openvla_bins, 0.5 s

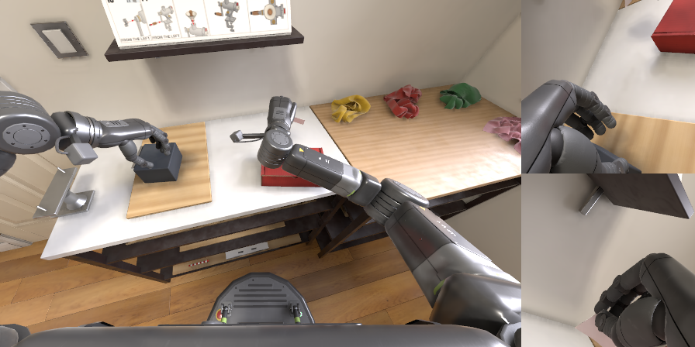R 55 -197 597, 13 -18 97, 12 -97 -20, 0, tips 15 43 123, 21 54 125, 4 55 123, -12 53 121, -28 53 109. L -268 -42 467, 7 51 86, -56 73 -39, 35, tips 15 -22 124, 21 -72 125, 4 -72 125, -12 -73 122, -27 -75 110. Base. Camera 536, 0 -60 -80

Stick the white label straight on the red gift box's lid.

143 151 104 130 86 70 0 128 127 129 128 128 128 128 128 128 128 128 128 128 128 128 161 121 141 123 125 129 94 128 128 128 128 128 128 128 128 128 128 128 128 128 128 128 128 128 128
